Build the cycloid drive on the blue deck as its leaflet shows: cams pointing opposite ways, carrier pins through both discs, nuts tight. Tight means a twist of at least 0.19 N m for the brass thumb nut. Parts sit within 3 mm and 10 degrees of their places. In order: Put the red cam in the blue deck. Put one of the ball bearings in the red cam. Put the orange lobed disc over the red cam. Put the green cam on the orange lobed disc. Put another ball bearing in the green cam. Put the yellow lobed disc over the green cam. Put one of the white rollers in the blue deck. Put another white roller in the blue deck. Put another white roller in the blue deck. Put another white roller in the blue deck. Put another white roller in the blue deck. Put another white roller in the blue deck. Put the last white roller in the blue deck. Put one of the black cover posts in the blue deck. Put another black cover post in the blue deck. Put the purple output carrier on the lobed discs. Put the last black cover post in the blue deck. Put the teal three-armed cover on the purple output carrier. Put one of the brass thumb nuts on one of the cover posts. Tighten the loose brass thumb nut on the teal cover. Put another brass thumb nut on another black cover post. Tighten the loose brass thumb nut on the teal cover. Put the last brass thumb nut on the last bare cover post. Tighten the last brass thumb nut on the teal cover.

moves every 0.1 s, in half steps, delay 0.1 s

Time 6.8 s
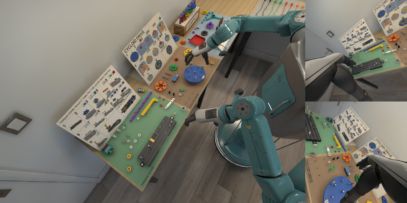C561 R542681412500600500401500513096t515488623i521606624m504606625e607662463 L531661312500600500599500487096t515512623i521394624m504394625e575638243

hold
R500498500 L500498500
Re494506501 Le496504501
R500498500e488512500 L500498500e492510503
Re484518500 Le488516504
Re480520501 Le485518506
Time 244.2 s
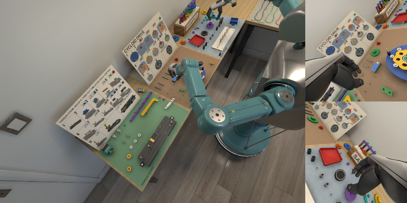C561 R590698539500600499404500528031t515523624i523568625m506569625e679659508 L509693398499600501563501423016t515469625i524437626m507437626e537643307

R512532569t500501500
R508542543
R503538520
R501524504
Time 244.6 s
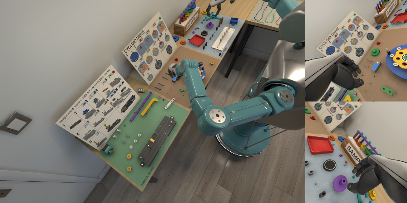C561 R593705551500600499404500528030t515524624i523570625m506570625e676661508 L509693398500600500564500423016t515469625i524437626m507437626e537643307

R500512498
hold
R500500500
hold
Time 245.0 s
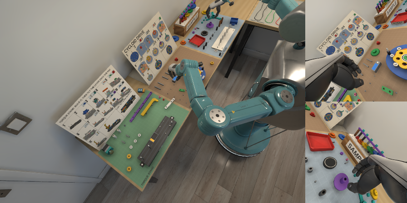C561 R593707551500600500404500528030t515524624i523570625m506570625e676662508 L509693398500600500564500423016t515469625i524437626m507437626e537643307

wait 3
R497508496
R495518493502498500500
R492530489
R492536489500498500500e500506500
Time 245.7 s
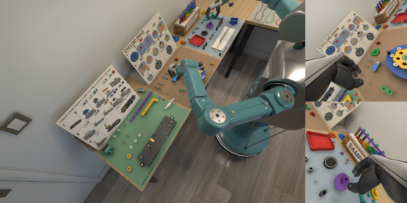C561 R592710550500600500404500527030t515524624i523570625m506570625e676663508 L509693398500600500564500423016t515469625i524437626m507437626e537643307

R495536493500498500500
R497528496
R500522498
R500518500
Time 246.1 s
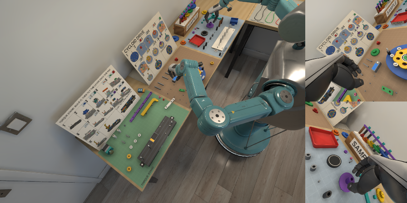C561 R591716549500600500403500526030t515524624i523570625m506570625e676665508 L509693398500600500564500423016t515469625i524437626m507437626e537643307

R500510500
hold
R500500500
Rt500503500i500498500m500498500
Rt500505500i500496500m500496500
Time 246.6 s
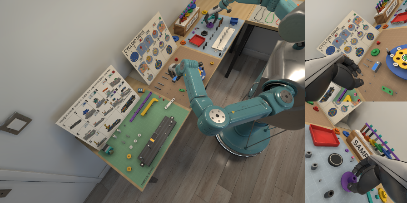C561 R591718549500600500403500526030t515524624i523570625m506570625e676665508 L509693398500600500564500423016t515469625i524437626m507437626e537643307

hold
Rt500504500i500496500m500496500
Rt500504500i500496500m500496500
Ri500496500m500496500
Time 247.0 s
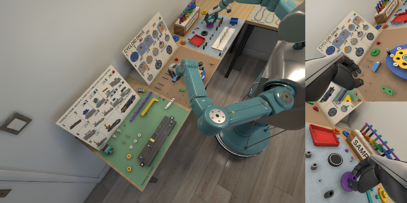C561 R591718549500600500403500526020t516530624i523565625m506565625e676665508 L509693398500600500564500423016t515469625i524437626m507437626e537643307

Rt499504500i500496500m500496500
Rt499504500i500496500m500496500
Rt500499500i500501500m500498500
Rt501504498i500499499m500499499
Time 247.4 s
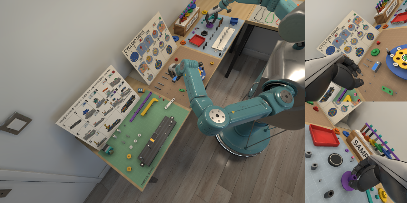C561 R591718549500600500403500526015t515532625i524562626m506561625e676665508 L509693398500600500564500423016t515469625i524437626m507437626e537643307

Rt501508498i500497499m500498499
Rt501508498
hold
Ri499496499m500496499
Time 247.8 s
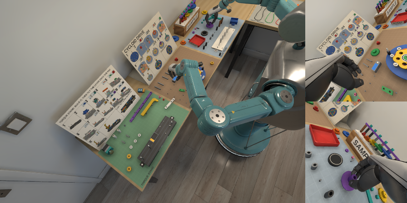C561 R591718549500600500403500526014t516533624i524562625m506562625e676665508 L509693398500600500564500423016t515469625i524437626m507437626e537643307

Rt500507498
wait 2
R500488500t500508498m500496498
R500474500
R500452500
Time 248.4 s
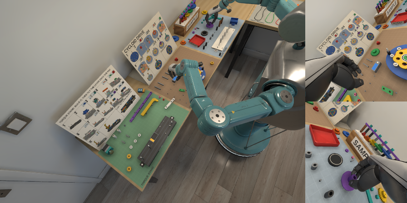C561 R591717549500600501403500526013t515533624i524562625m507561625e676664508 L509693398500600500564500423016t515469625i524437626m507437626e537643307

R500436500
R499426496t501507498m500497499
R497426492
R491428477500498500500
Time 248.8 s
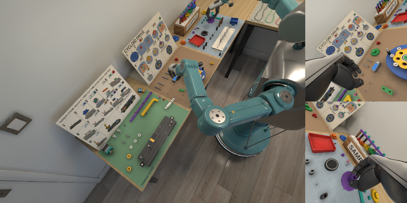C561 R591703548500600501403500526013t516533624i524562625m507561625e676660508 L509693398500600500564500423016t515469625i524437626m507437626e537643307

R484434458e500472500
R474452433500498500500
R467472414500496500500
R464490402t501508498i499496499m499496498
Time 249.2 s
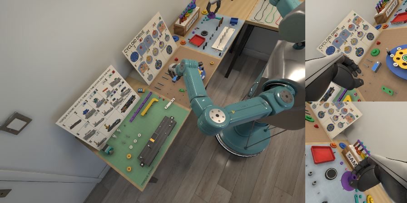C561 R587692538500600501403500525013t516533624i524562625m507561625e676656508 L509693398500600500564501423016t515469625i524437626m507437626e537643307

R463496400498496500500t501509497i499495498
R463500398498494500500t501510497m500495498
R461500397e474492500
R461502397500496500500e465490499
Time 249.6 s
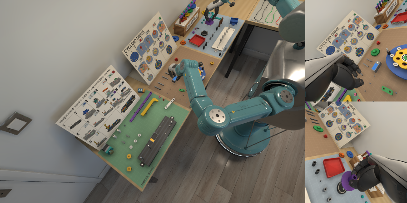C561 R579691517500600501402500521013t516533624i524562625m506561625e673655508 L509693398500600500564500423016t515469625i524437626m507437626e537643307

R461500397500494500500e459492498
R461500398e455496496
R461500398498496500500e447494494
R461500398498494500500
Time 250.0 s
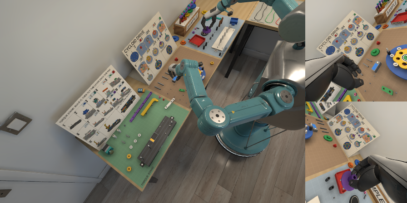C561 R570691495500600501402500519013t516533624i524562625m507561625e663654507 L509693398500600500564500423016t515469625i524437626m507437626e537643307

R463500398
R463500398500496500500
R461498397500494500500
R461498397e425488470
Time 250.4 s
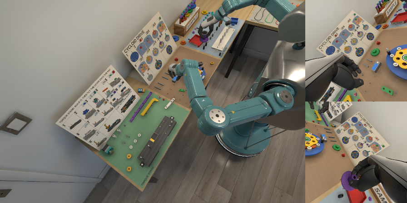C561 R562691474500600500401500515013t516533624i524562625m507561625e648653504 L509693398500600500564500423016t515469625i524437626m507437626e537643307

R461500398498496500500e424486464
R463500398500496502500e426488460
R463500398500494500500e425492454
R461500397e424492446
